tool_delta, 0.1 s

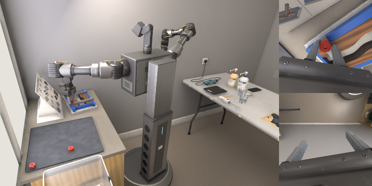R 268 569 1877, 0 100 0, -78 0 -62, 110. L -551 787 1355, 0 100 0, 26 0 97, 37. Base. Camera 869, 2 45 89, 100 -4 0

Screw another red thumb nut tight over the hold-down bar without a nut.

R500500500 L500500500500500434500 B500500500
